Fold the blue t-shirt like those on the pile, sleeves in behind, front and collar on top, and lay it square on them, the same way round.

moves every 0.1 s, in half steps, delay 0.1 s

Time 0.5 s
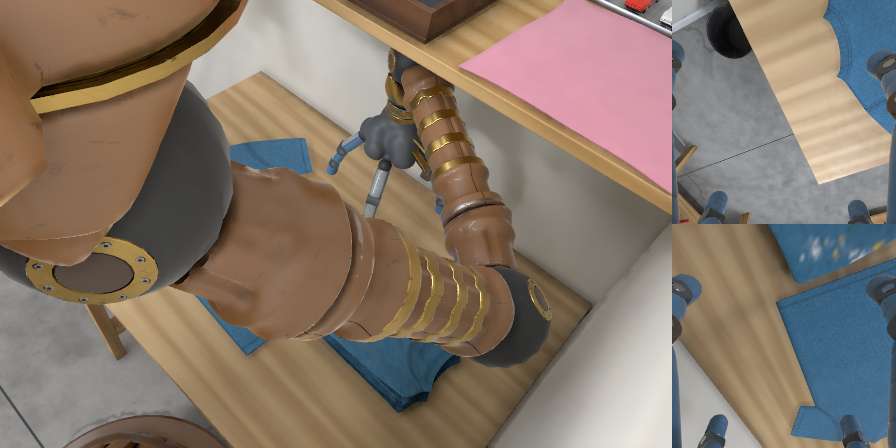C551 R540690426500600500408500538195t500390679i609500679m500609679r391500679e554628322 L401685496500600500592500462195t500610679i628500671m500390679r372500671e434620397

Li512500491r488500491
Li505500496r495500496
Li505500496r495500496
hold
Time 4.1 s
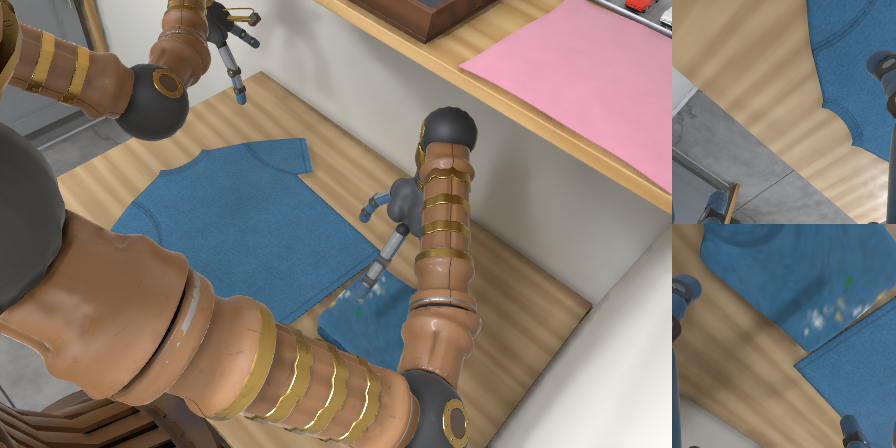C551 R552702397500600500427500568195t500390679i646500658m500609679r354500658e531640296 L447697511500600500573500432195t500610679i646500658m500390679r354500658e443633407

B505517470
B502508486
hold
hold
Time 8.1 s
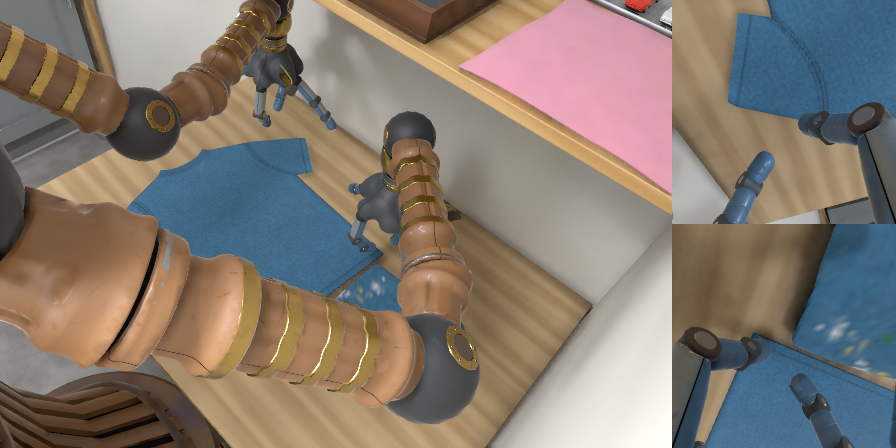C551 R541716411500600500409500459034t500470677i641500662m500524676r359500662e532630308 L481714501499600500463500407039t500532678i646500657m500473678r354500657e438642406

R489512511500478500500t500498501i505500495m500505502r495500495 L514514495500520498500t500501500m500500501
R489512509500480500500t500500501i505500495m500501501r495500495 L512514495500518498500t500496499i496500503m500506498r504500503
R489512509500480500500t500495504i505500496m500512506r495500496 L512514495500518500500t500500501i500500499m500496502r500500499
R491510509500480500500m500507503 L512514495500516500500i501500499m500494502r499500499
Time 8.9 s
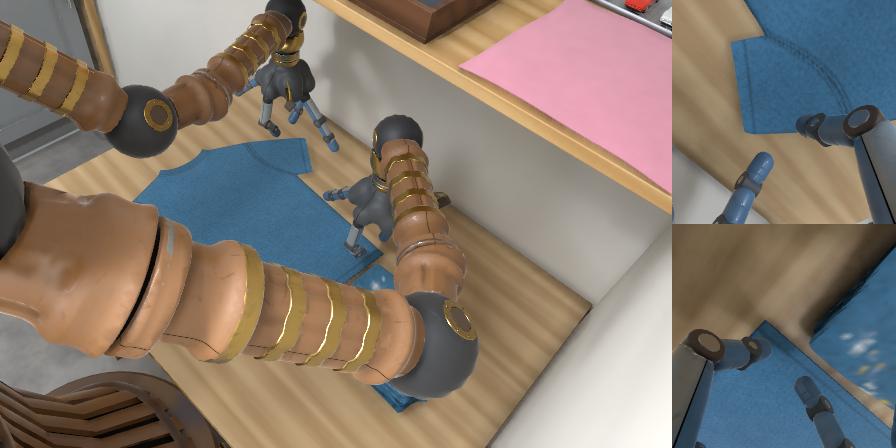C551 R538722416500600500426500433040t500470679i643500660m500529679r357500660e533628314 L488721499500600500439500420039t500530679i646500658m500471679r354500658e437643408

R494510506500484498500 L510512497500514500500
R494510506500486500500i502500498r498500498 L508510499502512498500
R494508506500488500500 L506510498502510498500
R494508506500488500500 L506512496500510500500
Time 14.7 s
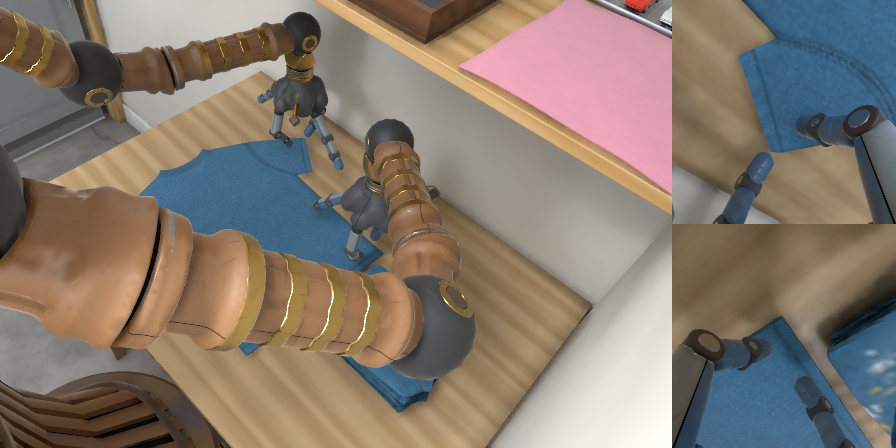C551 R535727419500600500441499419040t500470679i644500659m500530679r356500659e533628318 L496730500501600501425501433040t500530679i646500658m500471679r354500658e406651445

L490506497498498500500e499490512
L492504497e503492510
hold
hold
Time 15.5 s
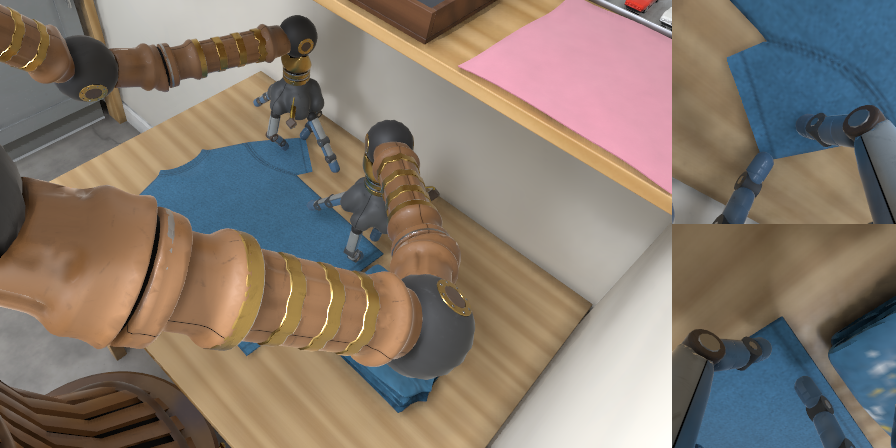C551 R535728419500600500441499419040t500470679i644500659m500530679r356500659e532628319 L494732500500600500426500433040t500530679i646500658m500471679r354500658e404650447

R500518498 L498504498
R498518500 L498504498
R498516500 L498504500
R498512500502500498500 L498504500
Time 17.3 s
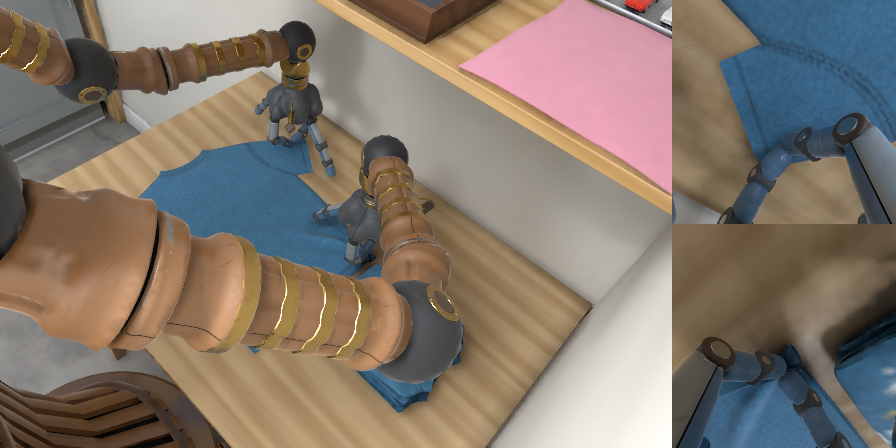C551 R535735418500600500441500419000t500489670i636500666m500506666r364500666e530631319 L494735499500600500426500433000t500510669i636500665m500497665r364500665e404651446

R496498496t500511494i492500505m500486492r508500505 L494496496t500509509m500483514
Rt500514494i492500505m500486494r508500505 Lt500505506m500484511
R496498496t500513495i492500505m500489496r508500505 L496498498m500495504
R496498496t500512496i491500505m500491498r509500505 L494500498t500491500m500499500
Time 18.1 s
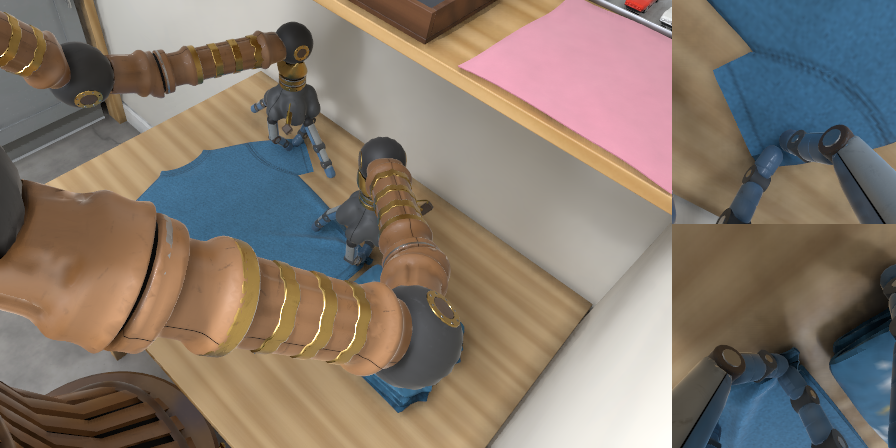C551 R534735417500600500441500419000t500492675i623500674m500506673r377500674e530631317 L492735498500600500426500433000t500506676i642500661m500487675r358500661e402652445

R496500496t500496504i519500486m500508506r481500486 L494498496t500487491i492500506m500519487r508500506
R496500496t500501500i511500491m500498499r489500491 Lt500483488i492500506m500524483r508500506
R496502494t500510494i501500499m500484490r499500499 L496498496t500506504i510500491m500495505r490500491
R496502494t500519488i495500504m500473481r506500504 L496498498t500503505i512500490r488500490
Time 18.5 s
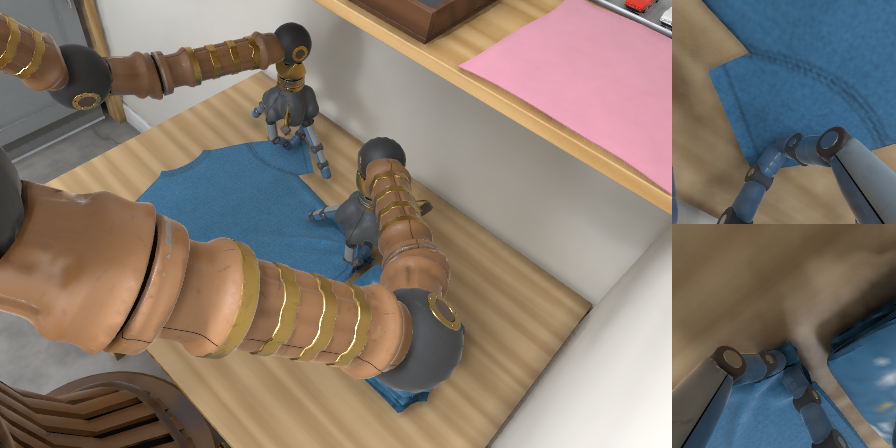C551 R533734416500600500441501419001t500489678i644500660m500510677r356500659e530631316 L492735497500600500426500433000t500503675i633500668m500490673r367500668e401653444

R496500496t500523484i492500506m500468475r508500506 L494498498m500497505
Ri492501506r508500506 Lt500498501m500501502
R496500498i492501506r508500505 Lt500496502m500503501
Ri492501505r508500505 Lm500505500
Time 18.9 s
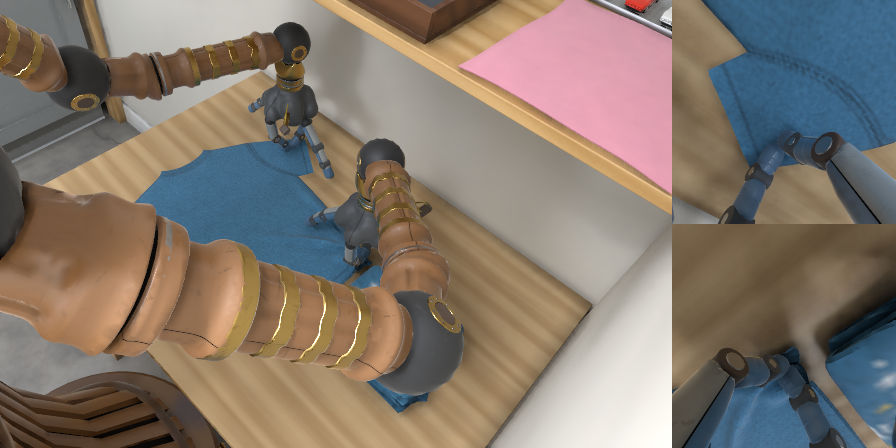C551 R533734415500600500441500419000t500493676i636500665m499505674r365500666e530631316 L491734497500600500426500433000t500505679i645500658m500487679r355500658e401654444

Ri492500505r508500505 L498502498m500505500
Ri492500505r508500505 Lm500507499
Ri492500505r508500505 Lm500509500
Ri492500505r509500504 Lm500509500
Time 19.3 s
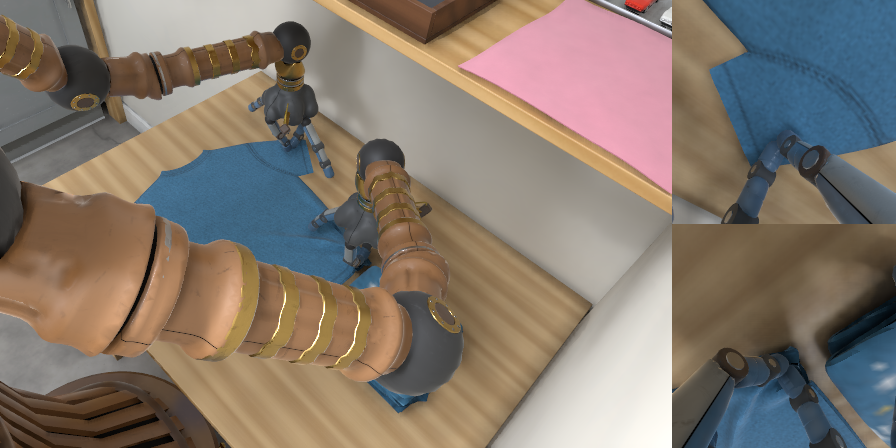C551 R533734415500600500441500419000t500492676i627500671m499505674r375500672e530631316 L491734497500600500426500433000t500504681i645500658m500489681r355500658e401654444

Ri491500504r508500504 Lt500493497m500513497
Lt500480489i495500504m500523483r505500504
Ri495500502 Lt500469481i492500506m500537471r508500506
Ri497501502 Lt500464477i492500506m500543464r508500506
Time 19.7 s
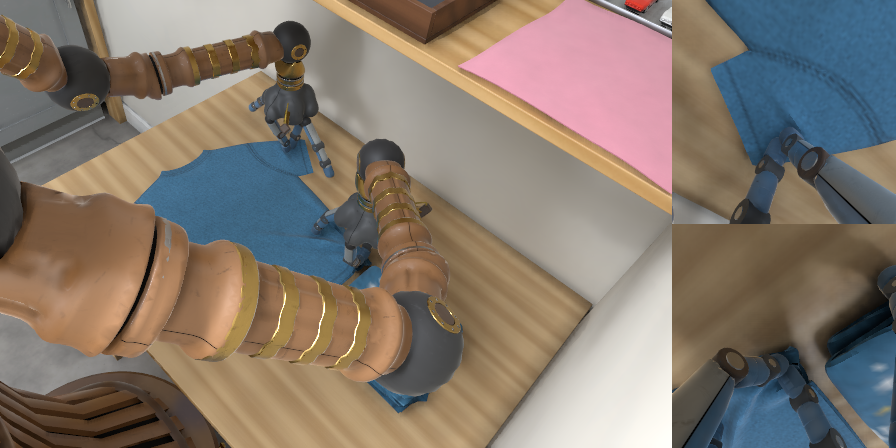C551 R533734415500600500441500419000t500492676i618499675m499505674r384500677e530632316 L491734497501600500426501433000t500506682i643500660m500493682r357500660e401654444

Li492500506m500543466r508500506
Li492500506r508500506
Lt500467479m500542467
L496502498t500481488i499500500m500526481r501500500
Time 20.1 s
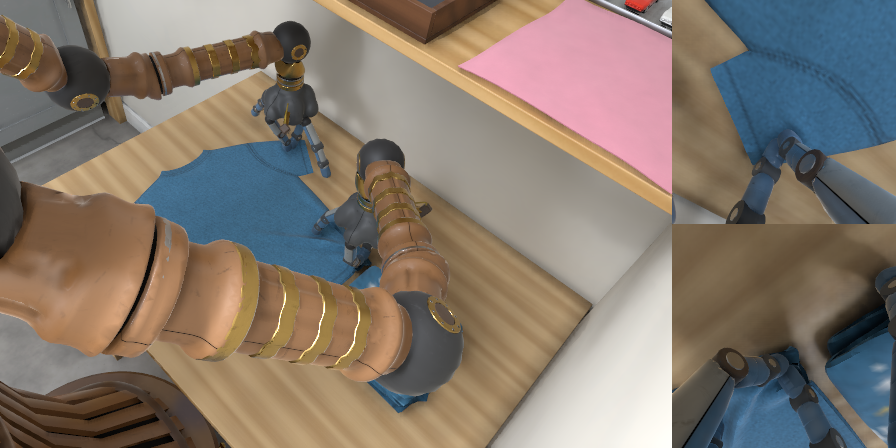C551 R533734415500600500441500419000t500492676i617500677m499505674r384500677e530632316 L491734497501600500426501433000t500504681i633500667m500492682r367500667e401654444

L496498498500502502500t500506497i509500494m500499493r491500494
L500496498500508502500t500528498i514500490m500478499r486500490
L502492498500516500500t500529498i512500491m500474499r488500491
L500492498500518500500m500477501
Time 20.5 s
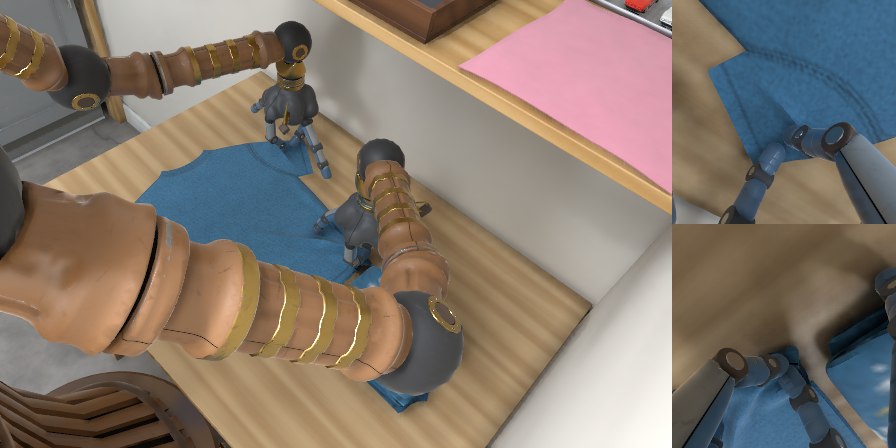C551 R533734415500600500441500419000t500492676i617500677m499505674r384500677e530632316 L491733497500600500423500436018t500520679i643500660m500482678r357500660e401653444

Ri499500500 L498494496500518500500t500508500
L500496498500518500500
L500498498500518500500
L500498498500518500500
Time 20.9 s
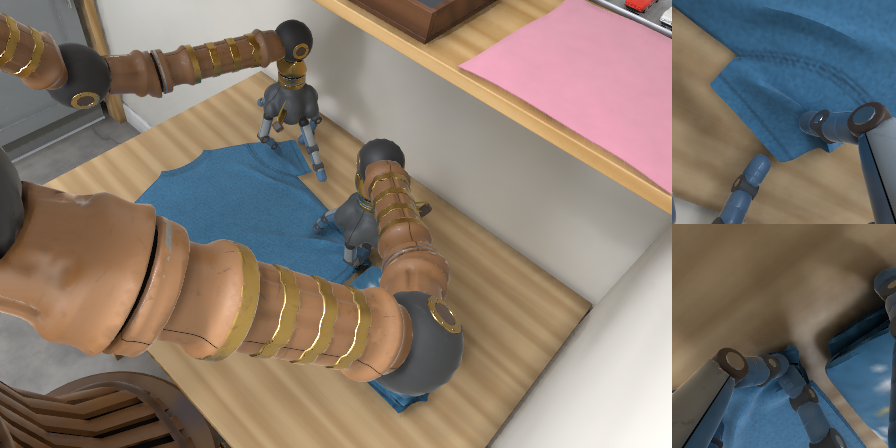C551 R533734415500600500441500419000t500492676i616500677m499505674r384500677e530632316 L492732496500600500415500448049t500534679i646500658m500466678r354500658e401653445

L500498498500516500500
L500498500500514500500
L500500500500514500500
L500500498500510498500
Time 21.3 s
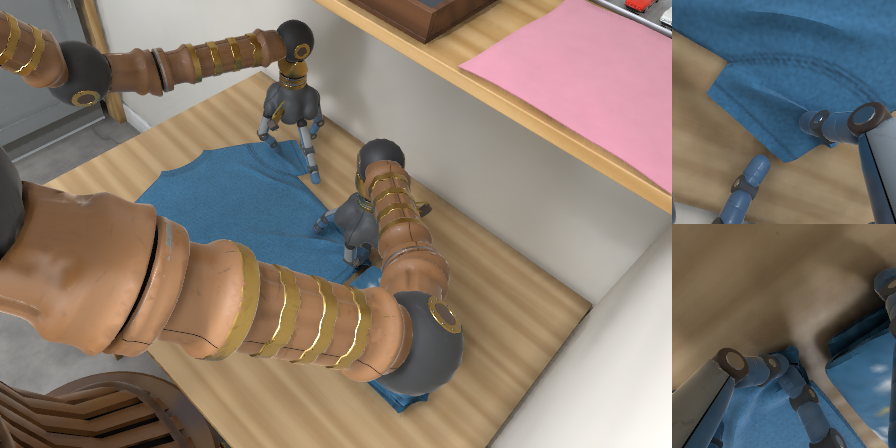C551 R533734415500600500441500419000t500492676i616500677m499505674r384500677e530632316 L492732496499600500409500459049t500534679i646500658m500465679r354500658e401652446

L498500498500506498500
hold
L498500500
L498502500
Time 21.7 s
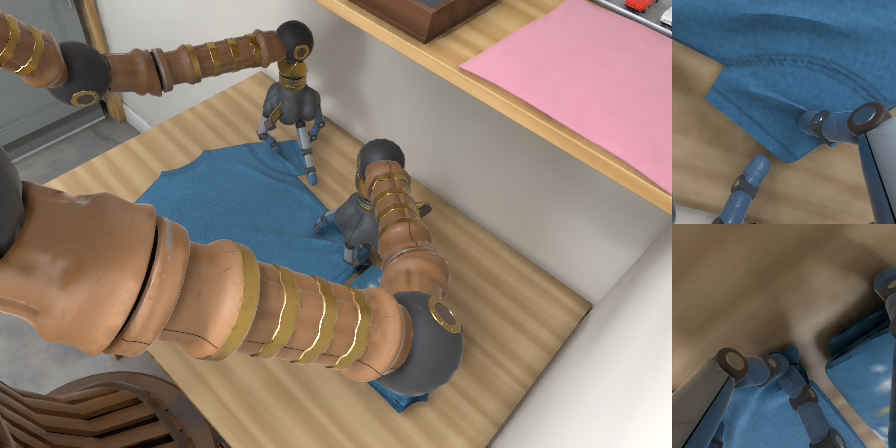C551 R533734415500600500441500419000t500492676i616500677m499505674r384500677e530632316 L492733496500600500407500462049t500534679i646500658m500465679r354500658e401653446

L498504498
L498504498
L498504500
L498504500
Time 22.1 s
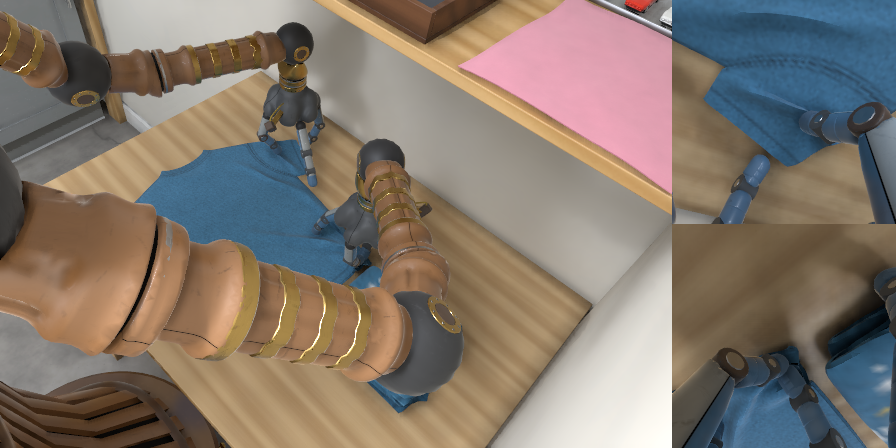C551 R533734415500600500441500419000t500492676i616500677m499505674r384500677e530632316 L493734496500600500407500462049t500534679i646500658m500465679r354500658e401653446

L498504498t500501500
L498504498
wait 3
L496502498
L494502498t500498500i499500500m500504499r501500500
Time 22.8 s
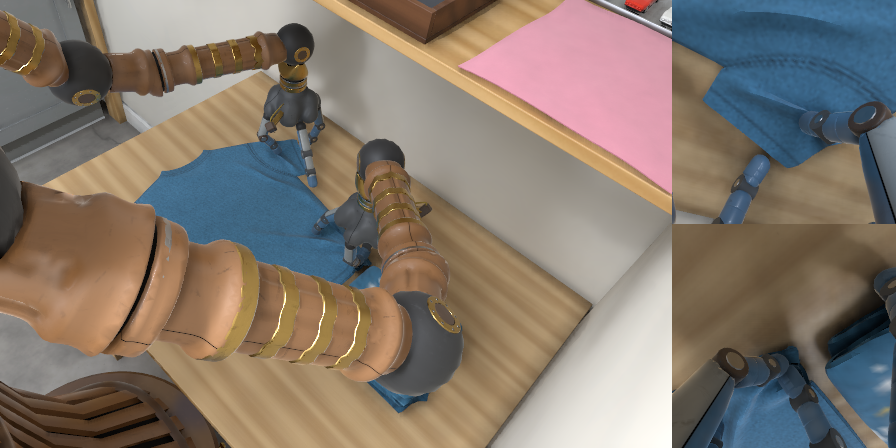C551 R533734415500600500441500419000t500492676i616500677m499505674r384500677e530632316 L493734496500600500407500462049t500534678i646500658m500465679r354500658e401652446

L492502497t500490496i497500503m500515494r503500503
L492502497t500497501i501500499m500504501r499500499
L494502498t500498499i501500500m500503499r499500500
L494500498500500500500t500490495i496500503m500514493r504500503
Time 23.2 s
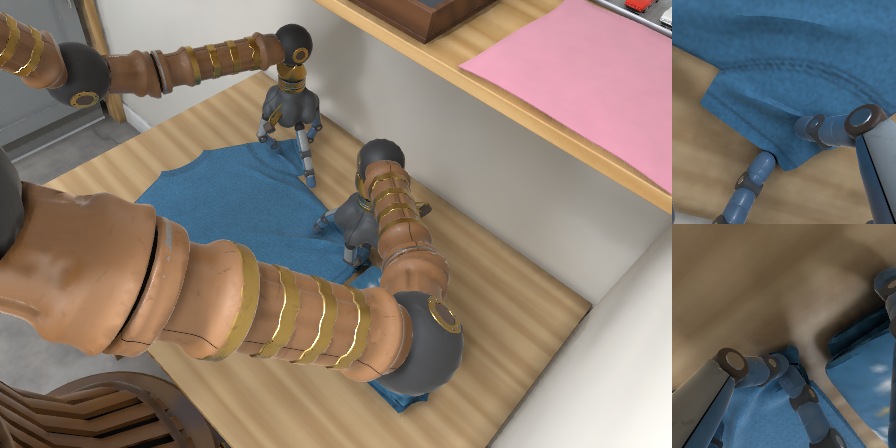C551 R533734415500600500441500419000t500492676i616500677m499505674r384500677e530632316 L492735496500600500407500462033t500527677i645500659m500474676r355500659e400653445

Lt500480489i493500506m500530482r507500506
L494498498t500480490i491500508m500528483r509500508
L494496498i494500505m500517490r506500505
L494498498t500494498i494500504m500509496r506500504
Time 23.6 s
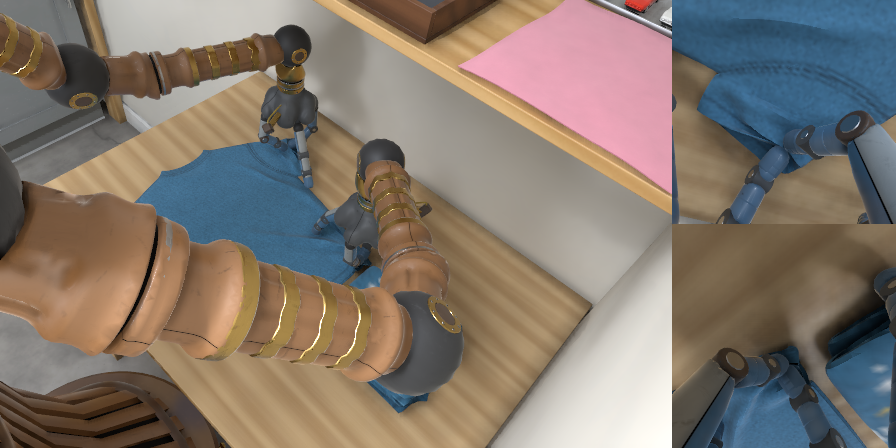C551 R533734415500600500441500419000t500492676i616500677m499505674r384500677e530632316 L491735496500600500407500462000t500512669i637500666m500494666r363500666e400654445

Lt500495499m500506498
Lt500496500i497500502m500503501r503500502
Lt500496501m500500504
Lt500497502i502500499m500498505r498500499
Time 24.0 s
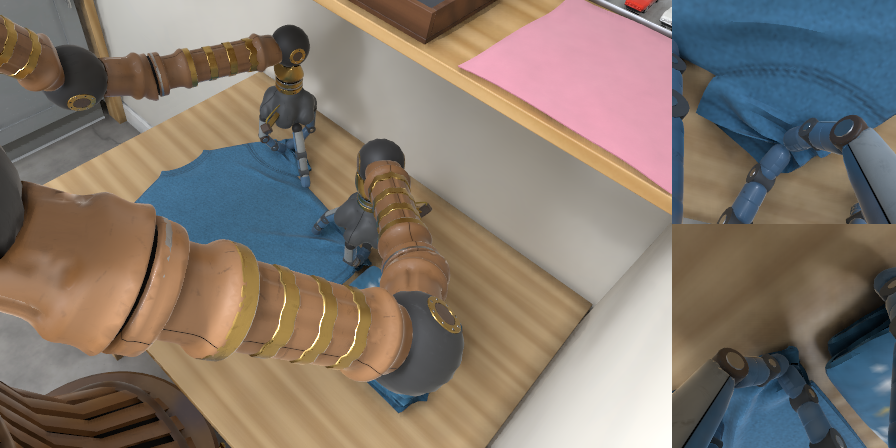C551 R533734415500600500441500419000t500492676i616500677m499505674r384500677e530632316 L490735495500600500407500462000t500513673i627500672m500495668r373500672e399654445

Lt500497502m500498505
Lt500499502i503500498m500498504r497500498
Li504500497m500499503r496500497
Lt500501501i506500496m500498502r494500496
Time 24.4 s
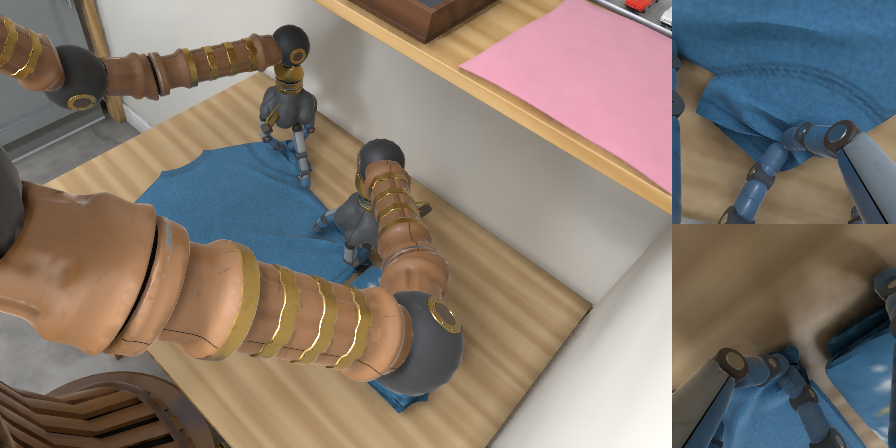C551 R533734415500600500441500419000t500492676i616500677m499505674r384500677e530632316 L490735495500600500407500462000t500511676i628500671m500491674r372500671e399654445

Lt500499500i507500495m500501500r493500495
R498500500498498500500 Lt500491496i504500497m500512493r496500497
R498498500498496498500 Lt500483489m500524483
R498498502498494498500 Lt500479485i498500501m500530477r502500501
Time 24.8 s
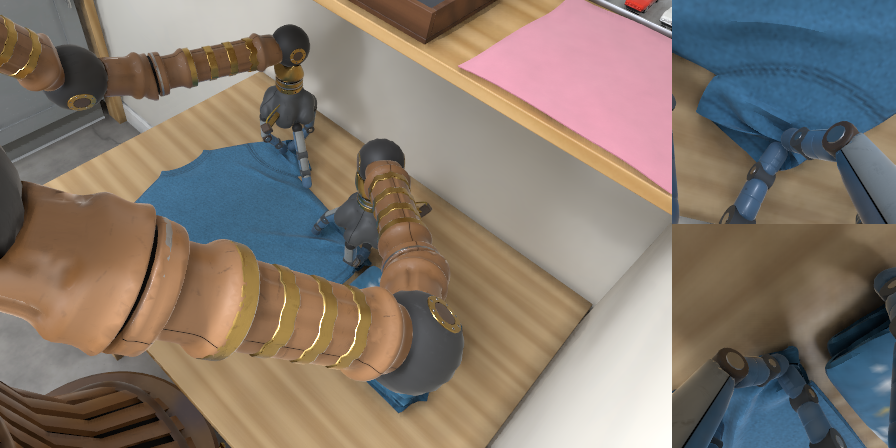C551 R533734415500600500442500419000t500492676i616500677m499505674r384500677e530631316 L491735495500600500407500462000t500509676i635500667m500491675r365500667e399654445

R498498500 L498498498i494500504m500530476r506500504
R498494500500498498500 L496496498i492500505r508500505
R498492498500496496500 L494492498500498498500i492500505m500525480r508500505
R498490498500496494500 L492486495500496496500i493500504r507500504
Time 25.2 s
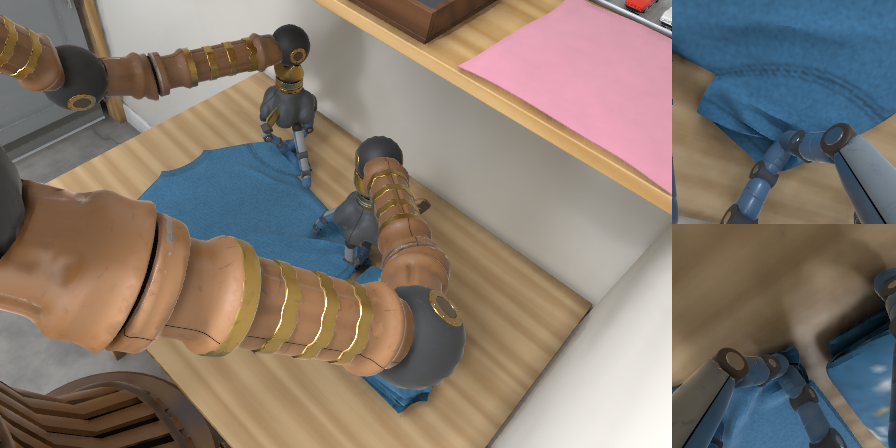C551 R533734416502600499444500417000t500492676i616500677m499505674r384500677e530631317 L490735495500600500407500462000t500507675i630500670m500496673r370500670e399654445

R496488500500498494500 L492480493502496496500i494500503r506500503
R494486500502498494500 L490476493502496496500i495500502r505500502
R496486498502498494500 L488474493502494496500i495500502r505500502
R496486498504498494500 L489476491502494494500i495500502r505500502
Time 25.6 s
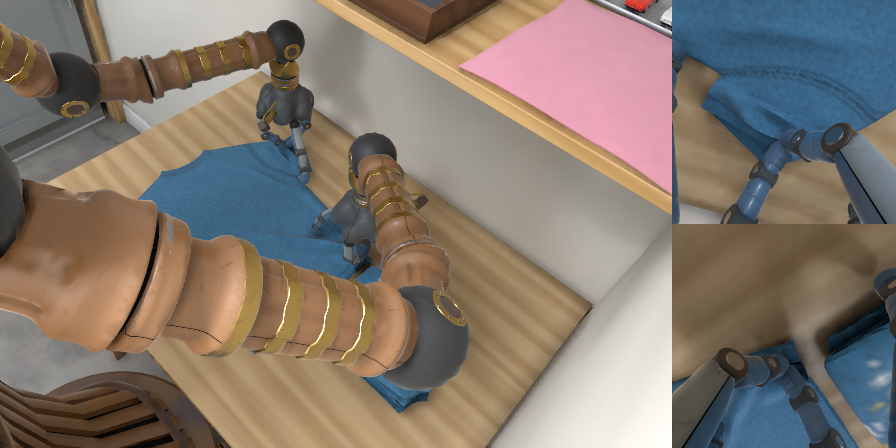C551 R533732416506600500446503416000t500492676i616500677m499505674r384500677e531630316 L489731494503600501409503460000t500508676i621500675m500496673r379500675e395657443

R496488498504498494500 L489478489502494494500t500501503i526500482m500495506r474500482
R496490496504500494500 L487478489502494494500
R496492496504500494500 L487480489502494494500t500499502m500497504
R494492496506500494500 L485480487505492492500t500495500m500503503
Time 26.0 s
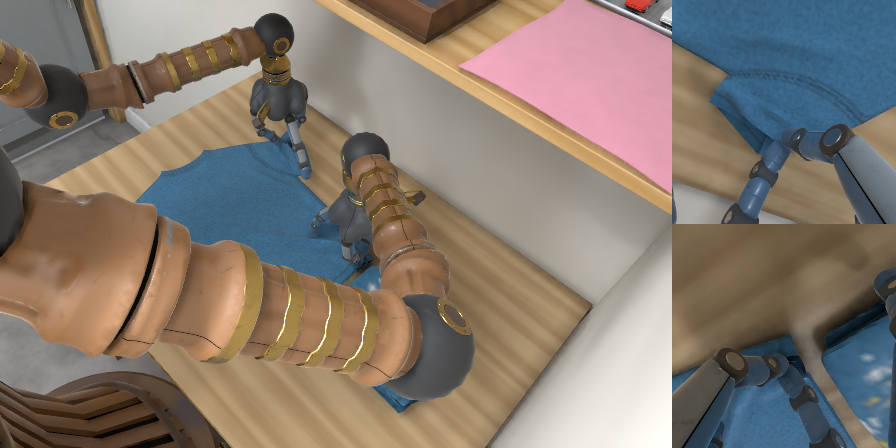C551 R533729415510599503447508415000t500492676i616500677m499505674r384500677e532629313 L487726493507600504411508455000t500510679i638500663m500492678r362500663e390661439

R494492496508500495500t500496503i516500492m501507505r484500492 L483480487505492492500t500495497i502500499m500508497r498500499
Rt500500503i530500481m501503505r470500480 L489488489t500484490i496500503m500523485r504500503
Rm501502504 Lt500489494i493500506m500516490r507500506
Rt500504499m500498500r485500488 Lt500492497i492500506m500510494r508500506
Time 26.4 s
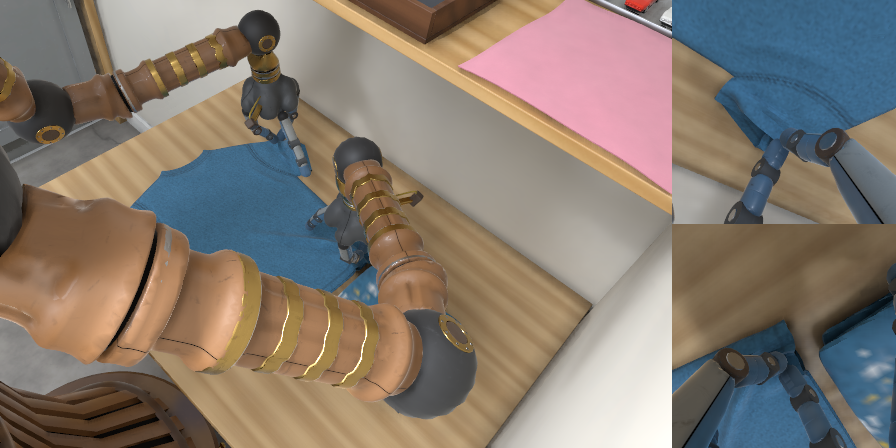C551 R532728415514599508448514416000t500490679i631500669m500508678r369500669e532630309 L484722490512599507414514451000t500508679i645500658m500494679r355500658e386665434

Rt500509495i502500498m500488493r497500498 Lt500497498i493500505m500504497r507500505
R498494502500508500500t500503496m500493494 L502500500t500502499i497500502m500500498r503500502
R498486502500518502500t500487501i500500499m500508498r500500501 L506502500500498502500t500516502i504500497m500488499r496500497
R498486504498522504500t500481501i502500498m500520501r499500499 L510506503498498504500t500521500i508500494m500478500r492500494
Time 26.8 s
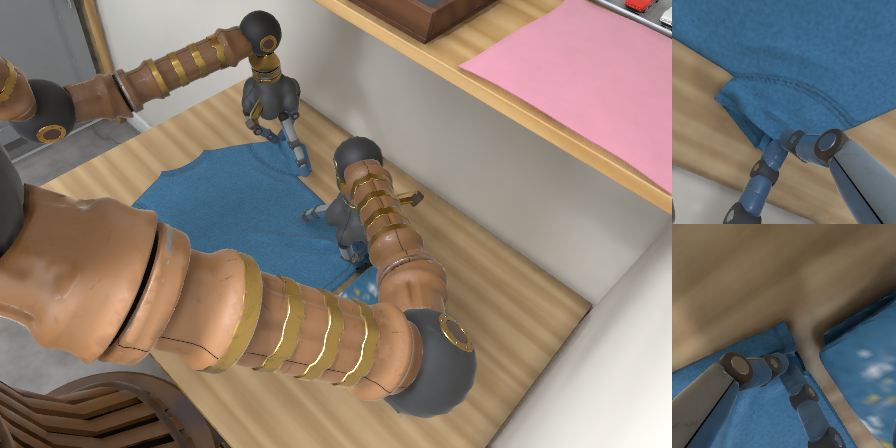C551 R532728415514599507446514417000t500492678i643500660m500507678r356500659e532630310 L485722491512599506414513451000t500508679i636500665m500492679r364500665e386664434

R500488506498524504500t500481501i503500498m500522502 L510506505t500520501i508500494m500478501r492500494
R500490506500526504500r498500498 L510506505498498502500t500510499i505500496m500486501r495500496
R500492506500528502500 L508506503498498504500t500503499
R500496504500528502500 L510504503
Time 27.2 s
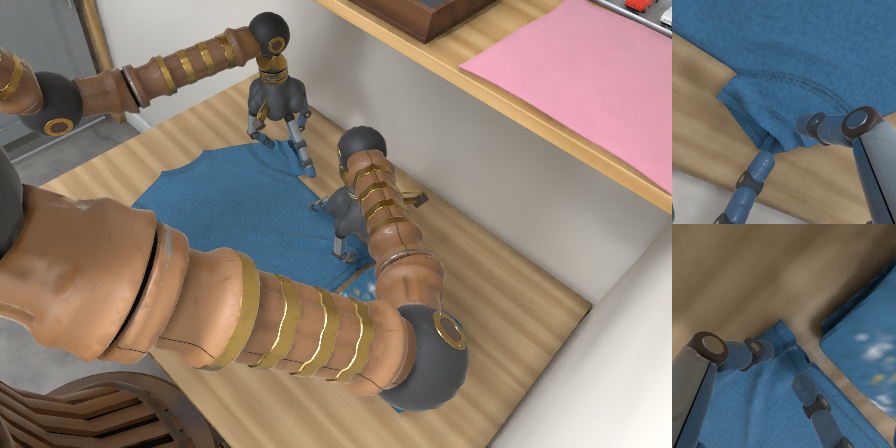C551 R532725416512599504431511429036t500472679i646500657m500527678r358500661e530632312 L487724491509599505414510450040t500531680i645500658m500471679r355500658e390662437

R502498504500528504500 L508504503498500502500
R500498506500530504500 L506506502498498502500t500499500m500501499
R500498506500530502500 L508506503500498502500
R502498504500530502500 L508506503500500502500m500501500
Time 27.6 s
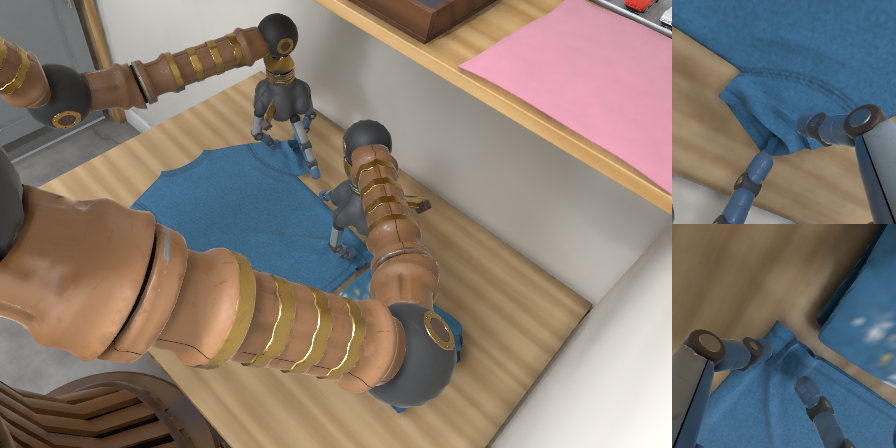C551 R533725417509600501416509446040t500471679i646500658m500530679r356500659e528634314 L490726492507600504414507449041t500530679i646500658m500470679r354500658e393660439

R502498506500532502500 L508504501498500502500
R502498506500534502500 L506506500498498504500
R502500506502532502500 L506504502
R500500506502532502500 L506504500498500502500
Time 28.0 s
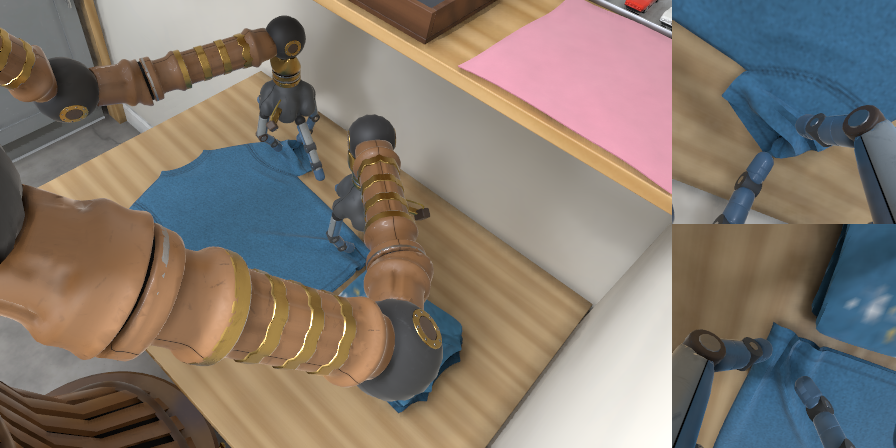C551 R533725419507600499405507469040t500471679i646500658m500530679r356500659e525637316 L492728493504600502415505448039t500530679i646500658m500470679r354500658e396657441

R500498504502534502500 L506506500498498504500
R502498504502534502500 L506506502498498504500
R502500506502532502500 L506504500
R502498506502532502500 L504504498498500502500
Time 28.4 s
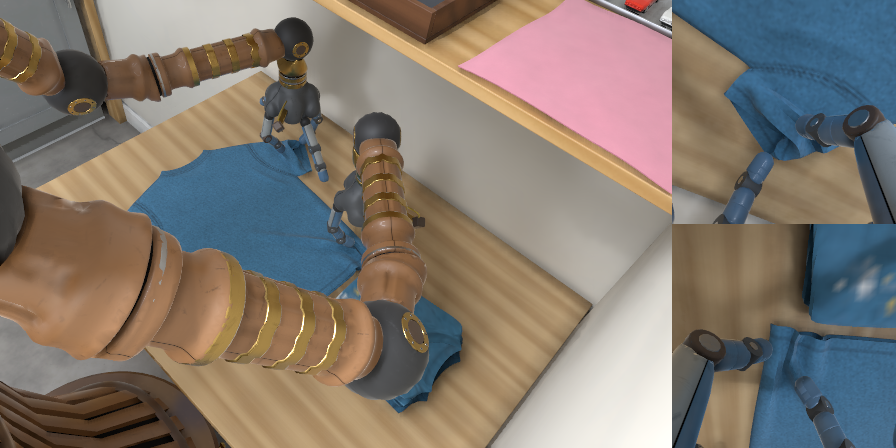C551 R534725420505600499400505495040t500471679i646500658m500530679r356500659e522640317 L493729493501600501415502447039t500530679i646500658m500471679r354500658e400655443

R502498504502532502500 L504504500
R500500504502532502500 L504504502500500502500
R500500504500532500500 L504506500500500502500
R500498504500532500500e495502514 L502506498498500502500
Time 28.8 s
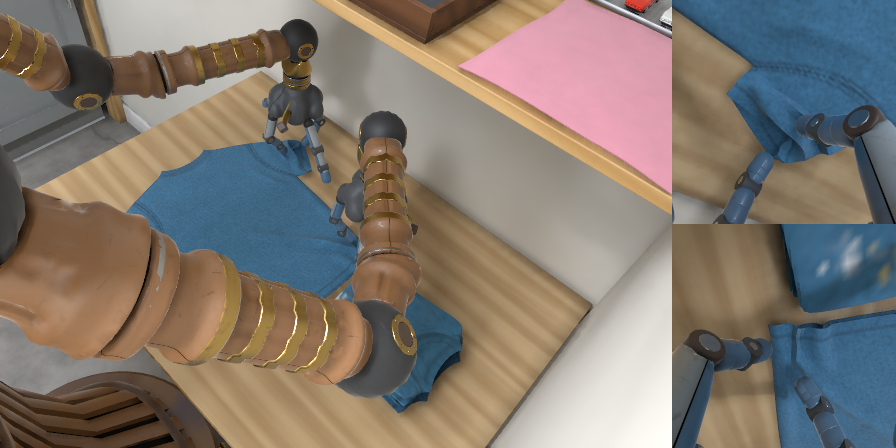C551 R534725422502600499402502521040t500471679i646500658m500530679r356500659e520643319 L495731494500600500415499447039t500530679i646500658m500471679r354500658e403653444

R500500504502532502500 L500504498
R500500502502530500500 L498504500
R498500502500528500500 L498504500
R500502502500528500500 L498504498
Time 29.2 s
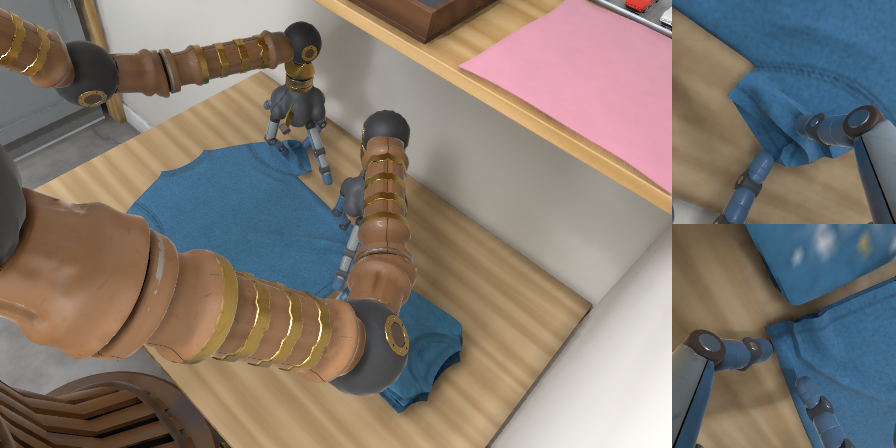C551 R535726423501600499410502544040t500471679i646500658m500530679r356500659e518645320 L495732493499600499415498447039t500530679i646500658m500471679r354500658e404652445

R500504502502528500500 L498504500
R500506502502526500500 L496504500
R500506502500526500500 L498504498
R500506502500524500500 L498504498
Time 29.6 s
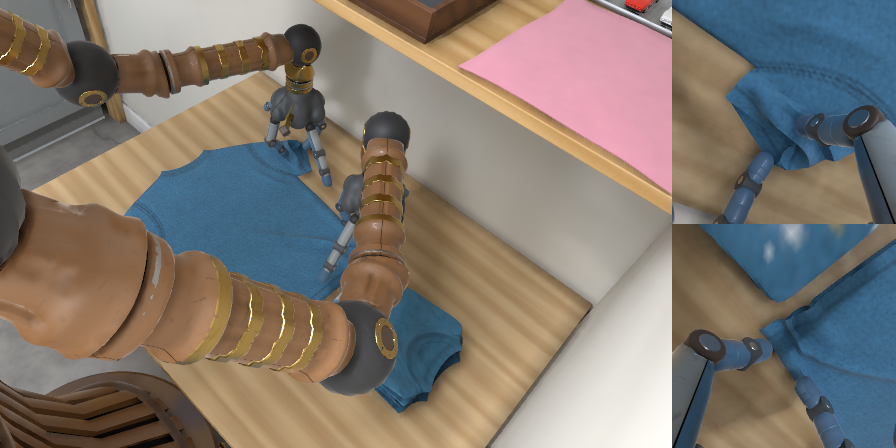C551 R535727423501600500422501562040t500471679i646500658m500530679r356500659e515647321 L495734494499600499415498447039t500530679i646500658m500471679r354500658e404652445

R498506502502520500500 L498504500
R498504500502514500500
Lm500499500
hold
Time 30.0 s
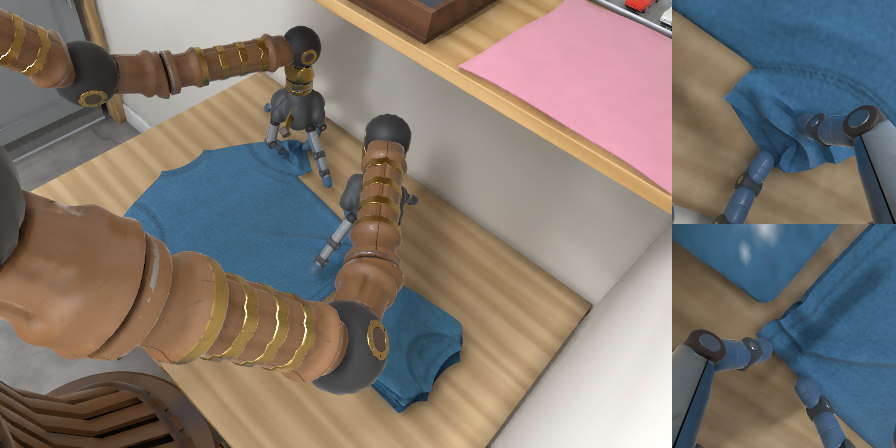C551 R535728424500600500433500574040t500471679i646500658m500530679r356500659e513648322 L495734494499600499415498447038t500530679i646500658m500471679r354500658e405651445

hold
L496500498m499500500
L494500496t500497498i497500502m500505498r503500502
Lt500495498i492500506m500507497r508500506
L494500498i492500506r508500506
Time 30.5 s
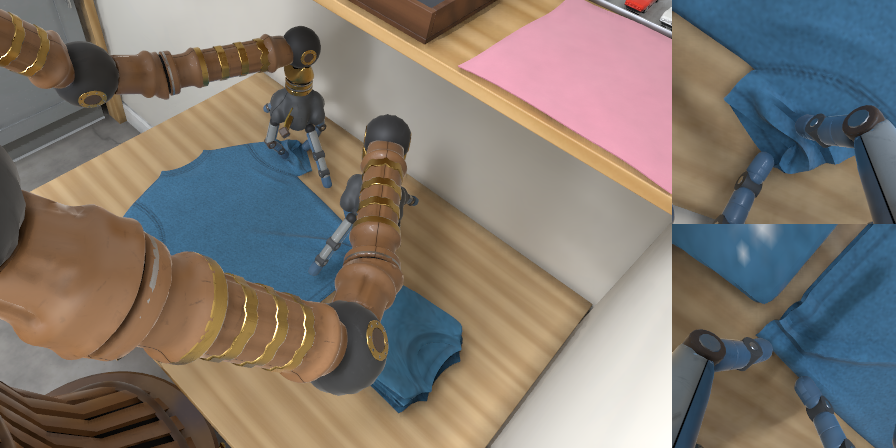C551 R535728424500600500433500574040t500471679i646500658m500530679r356500659e513649322 L495735493499600499415498447037t500528678i645500658m500472678r355500658e404652444

L494498498i492500506m500503499r508500506
L494498496i492500505r508500505
L494498496i492500505m500501500r508500505
L494498496i493500504r507500504
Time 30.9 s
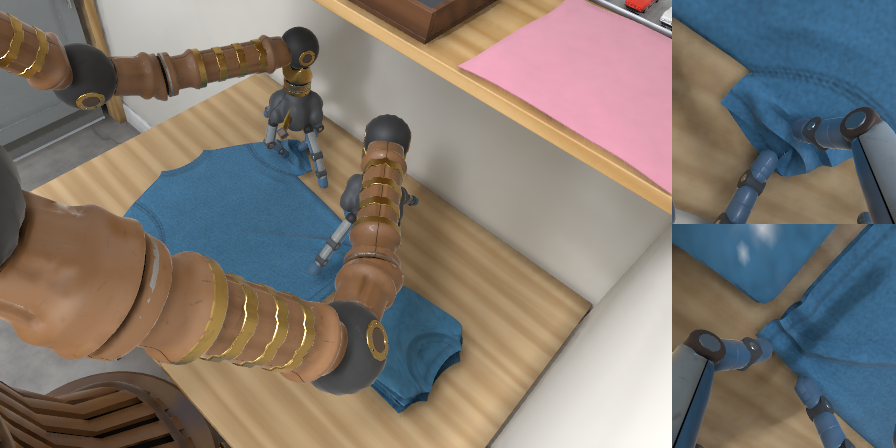C551 R535728424500600500433500574040t500471679i646500658m500530679r356500659e513649322 L494735493499600499415498447027t500524676i634500666m500477676r366500666e403652444

Li495500503r504500503
L494498496t500499500i496500503m500501500r504500503
Lr504500503
L494500498i496500503r505500503
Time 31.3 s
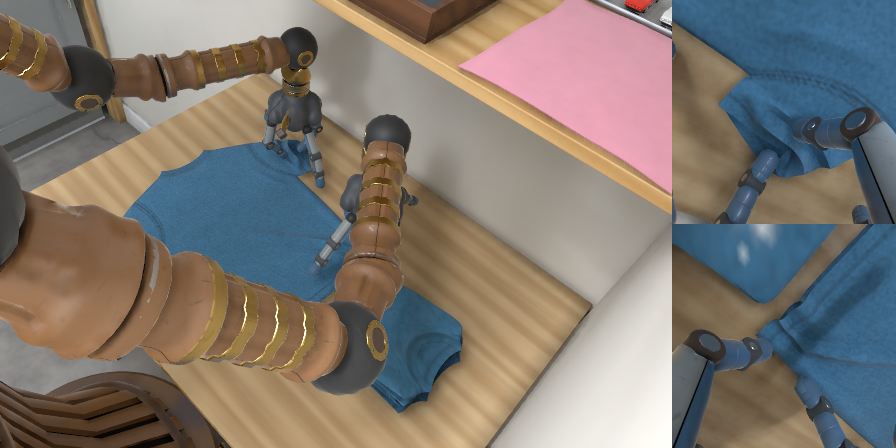C551 R535728424500600500433500574040t500471679i646500658m500530679r356500659e513649322 L494735492499600499415498447026t500524676i627500670m500478676r372500670e402653443

L496498498i495500503m500501500r505500503
L498498498i495500503
hold
Lt500499500
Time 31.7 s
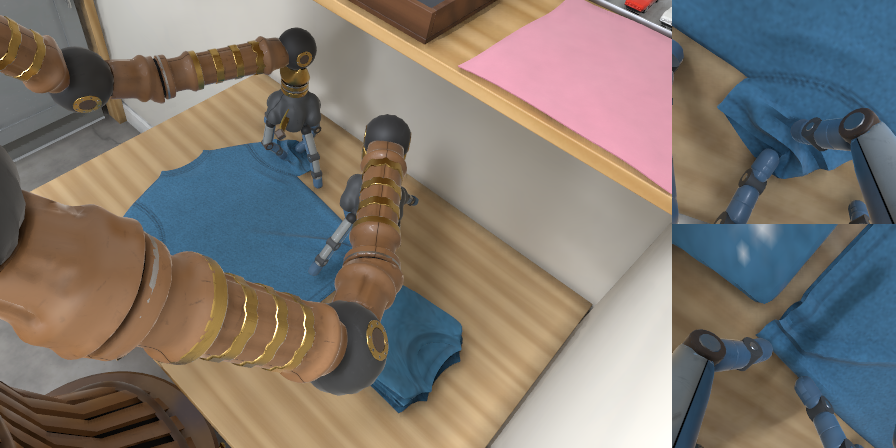C551 R535728424500600500433500574040t500471679i646500658m500530679r356500659e513649322 L493735492499600499415498447024t500523676i623500674m500479676r378500674e402654443

hold
Lm500501500
hold
L498500498
Lm500501500
L498500498t500499500
hold
L498500500
Lm500501500
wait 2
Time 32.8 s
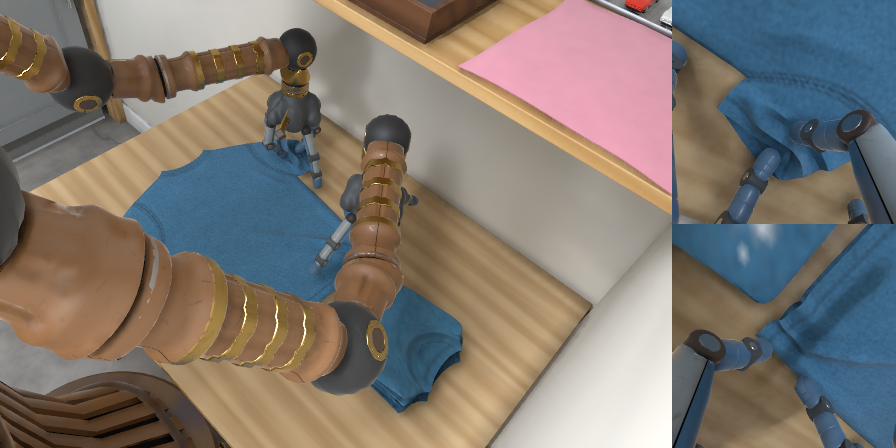C551 R535728424500600500433500574040t500471679i646500658m500530679r356500659e513649322 L493735492499600499415498447020t500521676i621500675m500481676r378500674e402653443

hold
L496500498t500499501
hold
Lm500501500
hold
Lm500502500
L496500498t500499500
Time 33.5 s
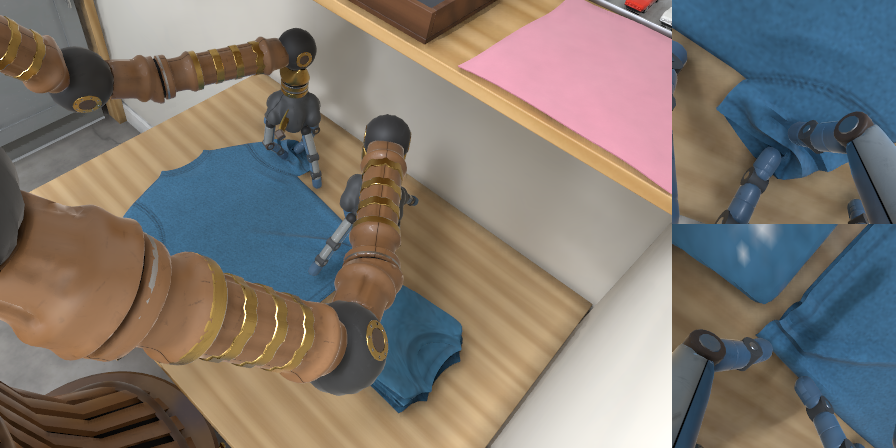C551 R535728424500600500433500574040t500471679i646500658m500530679r356500659e513649322 L493735492498600499415498447017t500519677i621500675m500482676r378500674e402654443

hold
Lm500501500
hold
L498500498
L496500498t500499500m500501499
hold
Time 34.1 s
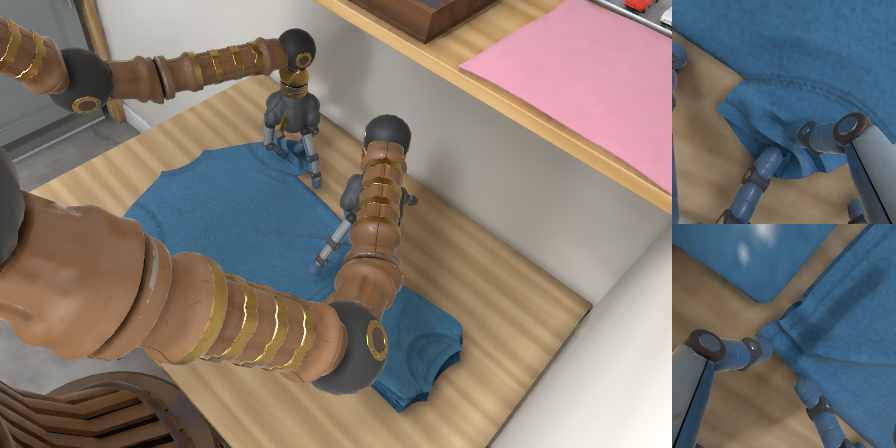C551 R535728424500600500433500574040t500471679i646500658m500530679r356500659e513649322 L493735492498600499415498447014t500518676i621500675m500484676r378500674e402654443

hold
hold
L496500498
hold
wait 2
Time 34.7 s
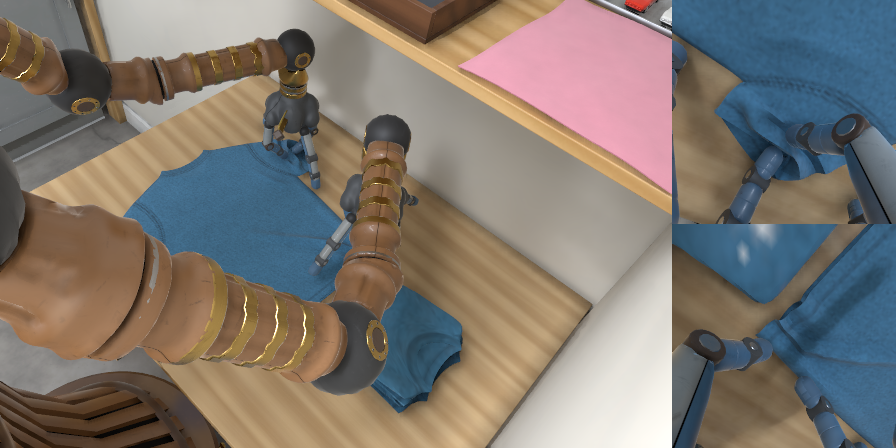C551 R535728424500600500433500574040t500471679i646500658m500530679r356500659e513649322 L492735492499600499415498447012t500516676i621500675m500485675r378500674e401654443

hold
L496500498
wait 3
L496498498
hold
hold
